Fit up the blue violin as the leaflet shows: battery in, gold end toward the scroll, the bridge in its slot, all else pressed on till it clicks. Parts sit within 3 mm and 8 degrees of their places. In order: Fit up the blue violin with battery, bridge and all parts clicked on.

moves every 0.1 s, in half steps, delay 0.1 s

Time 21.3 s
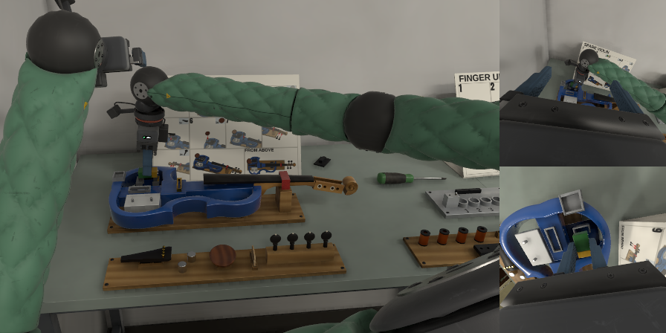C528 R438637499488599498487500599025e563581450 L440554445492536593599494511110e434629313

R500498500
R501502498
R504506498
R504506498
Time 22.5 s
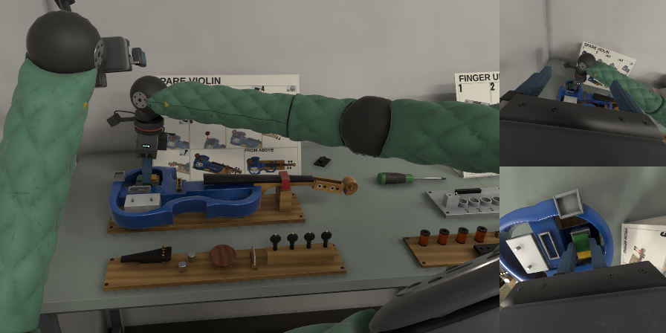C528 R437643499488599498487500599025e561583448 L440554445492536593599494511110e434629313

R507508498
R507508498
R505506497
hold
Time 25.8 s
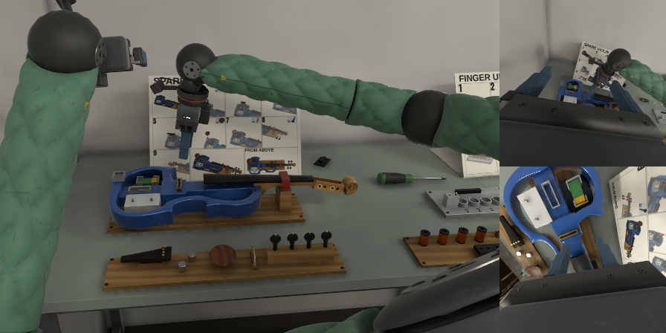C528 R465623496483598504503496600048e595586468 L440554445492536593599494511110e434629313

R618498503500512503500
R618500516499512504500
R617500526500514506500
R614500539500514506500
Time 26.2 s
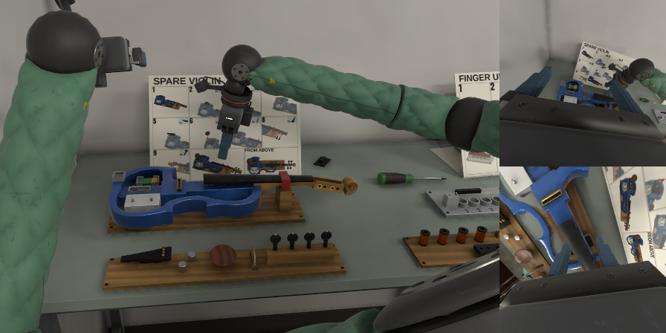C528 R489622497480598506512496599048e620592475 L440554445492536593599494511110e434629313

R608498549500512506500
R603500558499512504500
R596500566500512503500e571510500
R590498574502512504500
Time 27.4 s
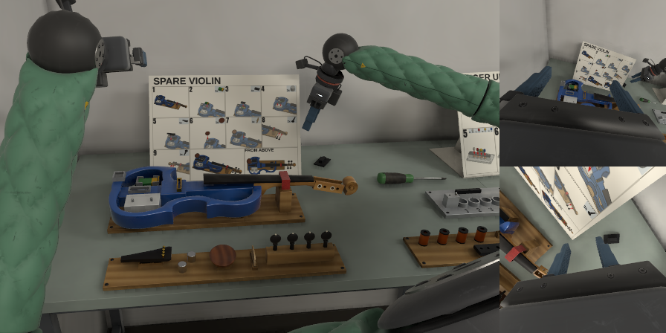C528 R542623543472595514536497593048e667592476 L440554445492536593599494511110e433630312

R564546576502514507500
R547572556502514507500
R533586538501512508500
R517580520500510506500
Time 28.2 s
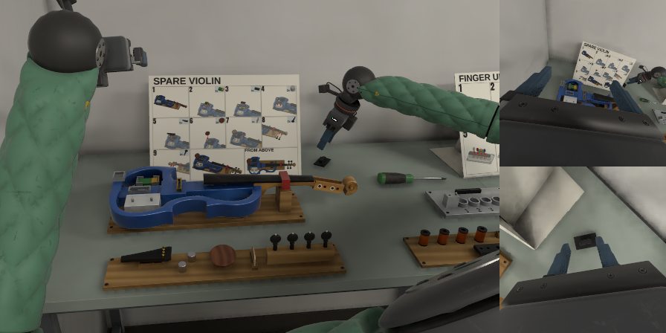C528 R555647560467593519549500587048e674600472 L440554445492536593599494511110e433630312

R500510497
R500506497
R500504497
hold
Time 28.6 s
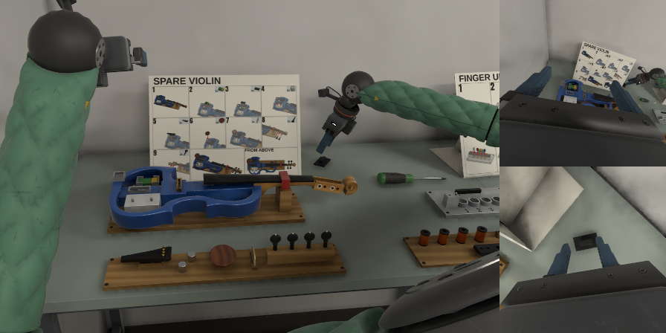C528 R555650560467593519550500587048e674602471 L440554445492536593599494511110e433630312

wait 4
R500498497
hold
hold
hold
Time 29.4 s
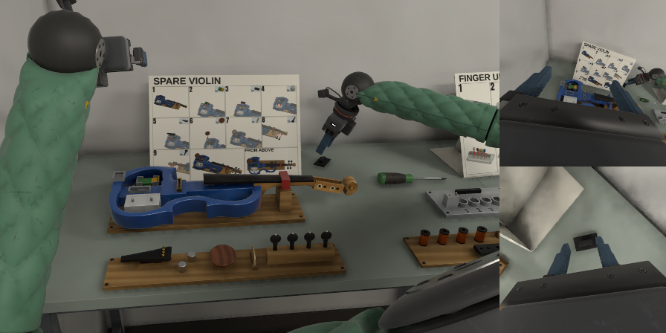C528 R555650560467593519550500587048e674602471 L440554445492536593599494511110e433630312

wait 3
R500516503
R500534506499500502500
R500538503
R502526501
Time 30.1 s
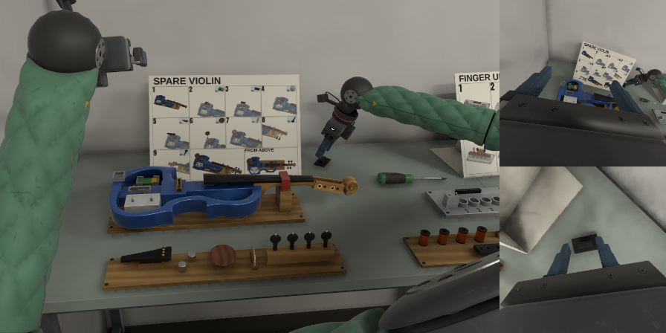C528 R555655561467593518550501587048e673603471 L440554445492536593599494511110e433630312

R501518498
R503514497
R503506497
hold
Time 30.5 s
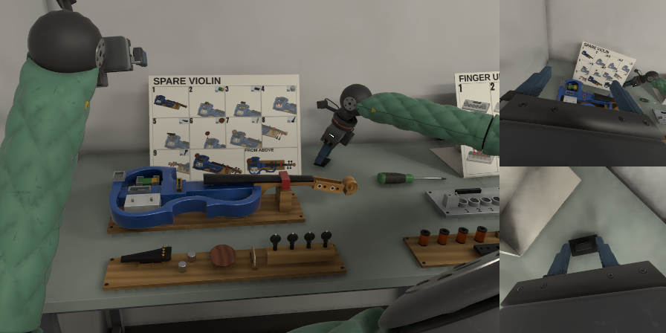C528 R555659561467593518550501587048e672605470 L440554445492536593599494511110e433630312

hold
R501498498500500500460
R501498498500500500460
R501496498500500500460
R501496498500500500469
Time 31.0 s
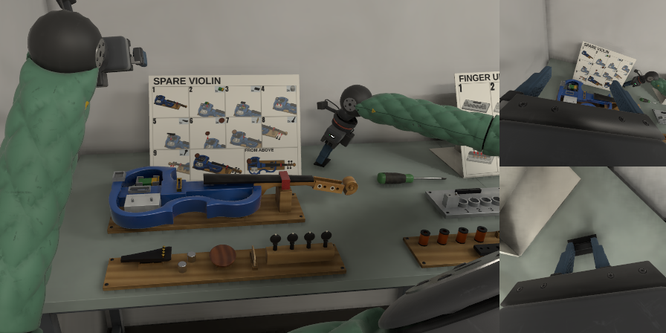C528 R555659561467593518550501587031e672605470 L440554445492536593599494511110e433630312

hold
hold
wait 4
R501464498500502500500
R501428498498506499500
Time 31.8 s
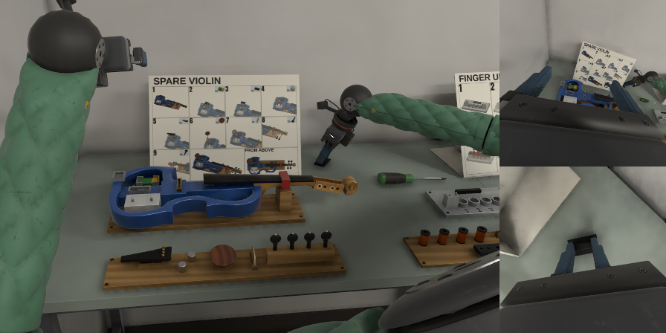C528 R555659561467593518550501587031e672605470 L440554445492536593599494511110e433630312

R500398497498512499500
R496390492498514499500
R487386481500518497500
R476394466498520496500
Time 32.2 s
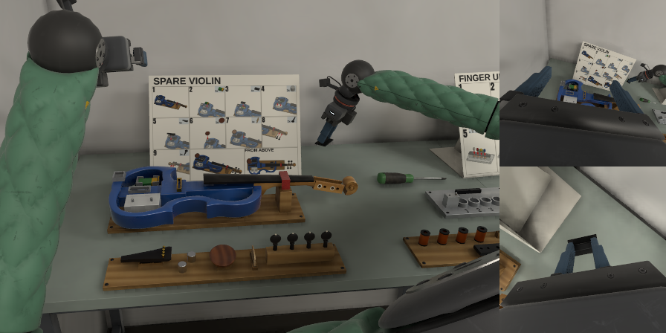C528 R555639560469593520557501582031e673599472 L440554445492536593599494511110e433630312

R457414445497520497500
R445438429498518499500e457500508
R435464416498518499500
R432482413498516499500
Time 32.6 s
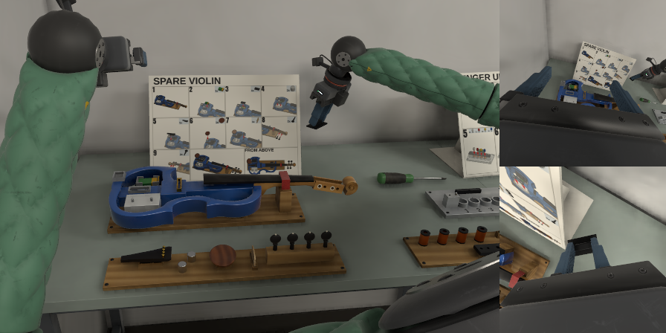C528 R545624548474594523568501574031e670594475 L440554445492536593599494511110e433630312

R430494409498516499500
R430496409500514500500
R430498409500514500500
R429498411500514500500
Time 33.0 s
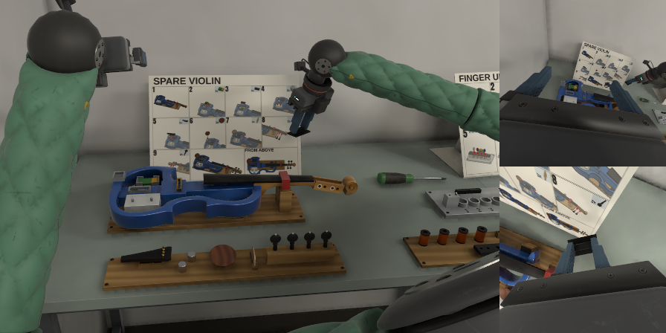C528 R531623530477594526576500565031e662597475 L440554445492536593599494511110e433630313

R428498415498514499500
R422498416498514499500
R417498422500514500500
R413498426500516500500
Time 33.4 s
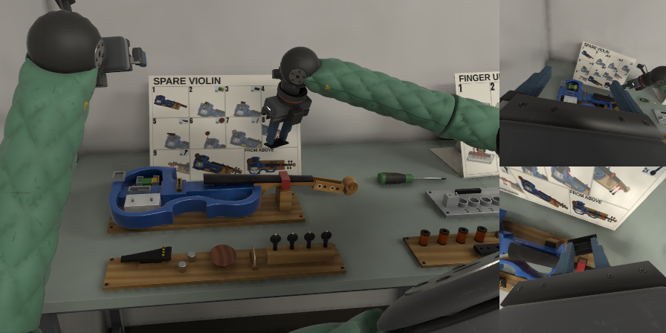C528 R515623513481594527582500557031e649600475 L440554445492536593599494511110e433630312

R411496435500516500500
R407496442500516500500
R403498454503516500500
R398496463503518500500
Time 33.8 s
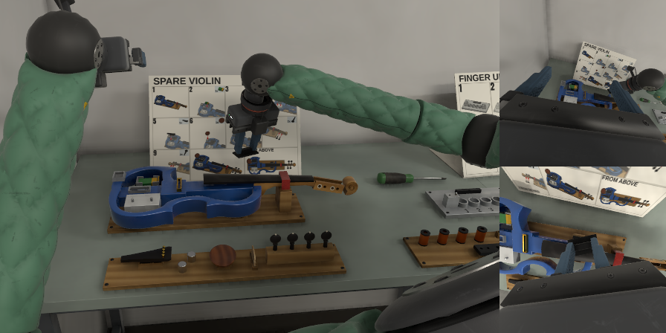C528 R496623500484594529588500547031e629601473 L440555445492536593599494511110e433630313

R394496473502518501500
R394496486502518501500
R393496496502518501500
R390494503503516503500e369476454
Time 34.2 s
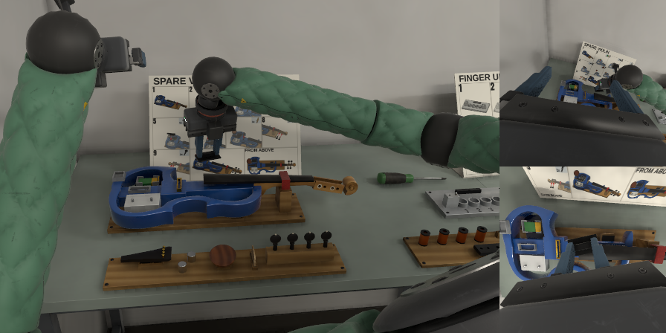C528 R473623496489594532594499535031e606599468 L440555445492536593599494511110e433630313

R390498509503514503500e369472447
R390506509503514503500e367466440
R399516511504516501500e373462434
R411530509504516501500e379472426
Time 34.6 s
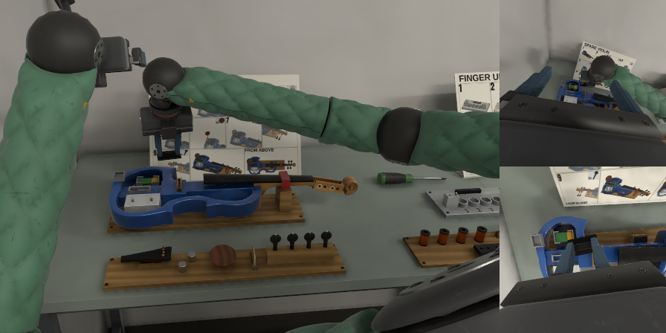C528 R450624498492594534597499525031e581592459 L440555445492536593599494511110e434629313

R437540507505514504500e404484437
R468542504505512504500e435496453
R490534505503508503500
R499524502502504501500
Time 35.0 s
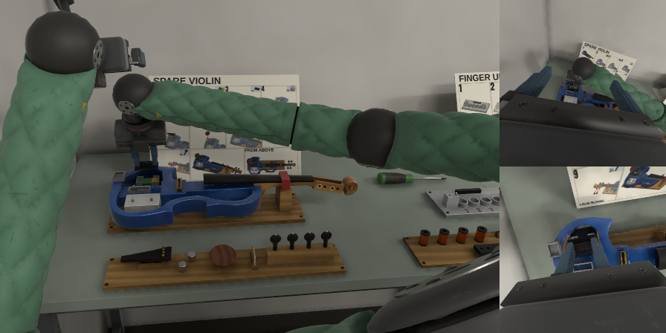C528 R437633499495593537599499515031e565589449 L440555445492536593599494511110e434629313

R504514501500502500500
R504510498
R501504498
R503500500
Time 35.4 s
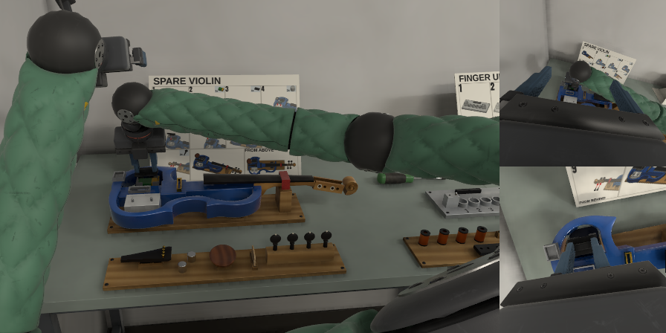C528 R437637499496593537599499514031e563591447 L440554445492536593599494511110e434629313

R504498498
R504498498
R504498498
hold
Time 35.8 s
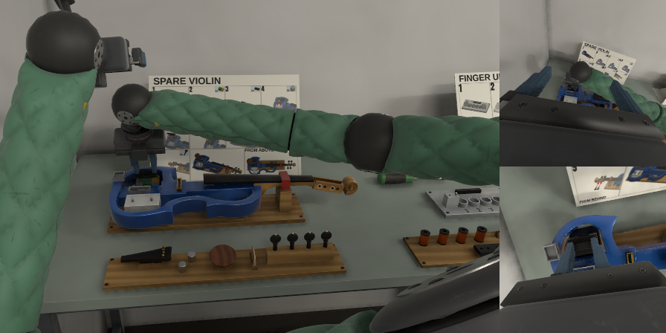C528 R437637499496593537599499514031e563591447 L440555445492536593599494511110e434629313

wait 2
R503496500502502501500
R504498501500504503500
R506500502
R506502502
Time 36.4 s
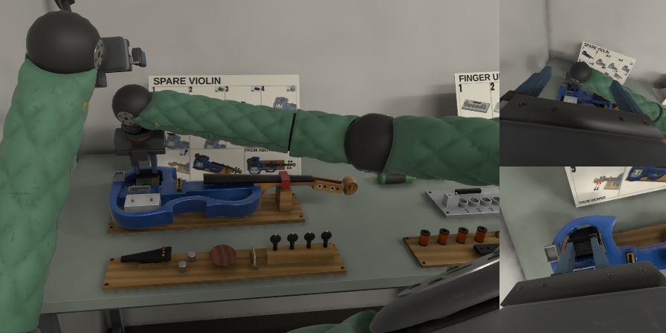C528 R437638499495593537599500512031e564591447 L440554445492536593599494511110e434629313

R504504501e478486486
R504508498e479486488
R504506498e478488486
R503508497e477492483
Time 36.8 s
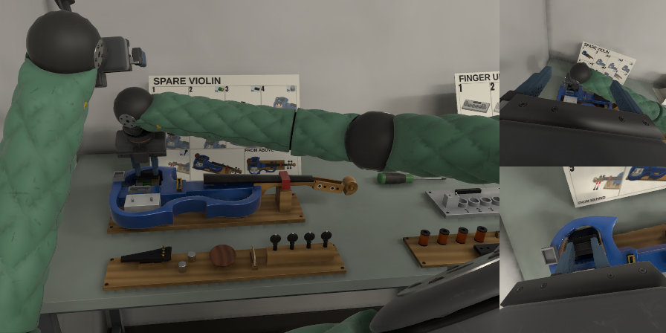C528 R437640500495593537599500512031e564590448 L440555445492536593599494511110e434629313

R501506498
R504508498
R504512498
R504516498
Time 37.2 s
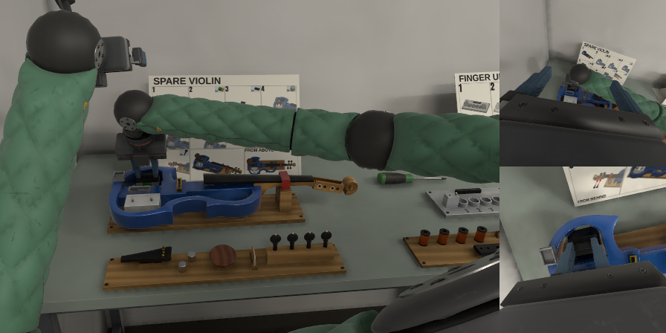C528 R437641500495592538599500512031e564590448 L440554445492536593599494511110e434629313

R504498498500500500500
hold
hold
hold
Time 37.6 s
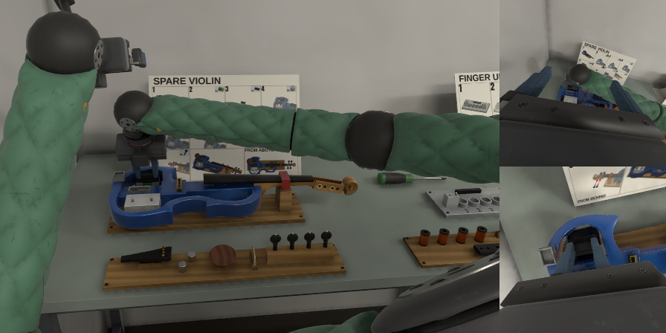C528 R437641500495592538599500512031e564590448 L440555445492536593599494511110e434630313

hold
hold
R503496500499500502514
R503496500499500502511
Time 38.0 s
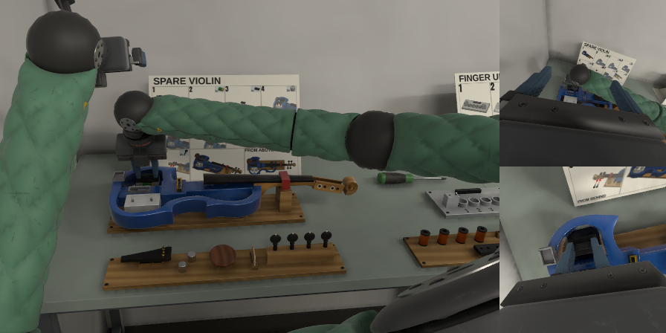C528 R437641500495592538599500512031e564590448 L440554445492536593599494511110e433629313

R503496500500500500500
hold
R503496497
hold
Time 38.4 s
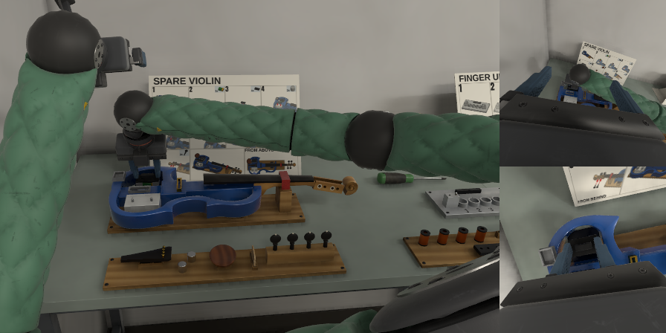C528 R437641500495593538599500512042e564590448 L440554445492536593599494511110e433629313

hold
R505492497
R508472491500496500500
R514454478500490500500
R527454447500486503500
